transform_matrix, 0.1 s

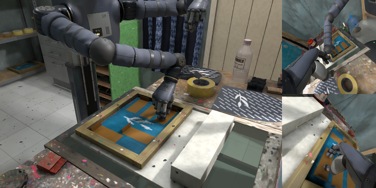R 552 -26 31, -1 0 -100, 15 -99 0, 28, tips 15 26 124, 23 69 125, 6 69 125, -10 40 66, -22 39 59. L 478 243 328, 0 0 -100, -13 99 0, 28, tips 15 -25 124, 24 -68 125, 6 -68 125, -10 -40 66, -21 -39 59. Base. Camera 999 -634 538, -61 63 -48, 72 69 -1
right matrix: 0.988 0.152 -0.007 0.552 0.152 -0.988 0.001 -0.026 -0.006 -0.002 -1.000 0.031; gripper: 0.028; thumb: 0.015 0.026 0.124; index: 0.023 0.069 0.125; middle: 0.006 0.069 0.125; ring: -0.010 0.040 0.066; little: -0.022 0.039 0.059
left matrix: -0.991 -0.135 -0.003 0.478 -0.135 0.991 -0.002 0.243 0.003 -0.002 -1.000 0.328; gripper: 0.028; thumb: 0.015 -0.025 0.124; index: 0.024 -0.068 0.125; middle: 0.006 -0.068 0.125; ring: -0.010 -0.040 0.066; little: -0.021 -0.039 0.059
base: 0.000 0.000 0.000

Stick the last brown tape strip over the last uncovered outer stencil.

right matrix: 0.988 0.151 -0.007 0.552 0.151 -0.988 0.001 -0.027 -0.007 -0.002 -1.000 0.029; thumb: 0.015 0.025 0.124; index: 0.024 0.069 0.125; little: -0.021 0.039 0.060
left matrix: -0.991 -0.134 -0.002 0.477 -0.134 0.991 -0.001 0.243 0.002 -0.001 -1.000 0.329; index: 0.024 -0.069 0.125; middle: 0.006 -0.069 0.125; ring: -0.010 -0.040 0.065
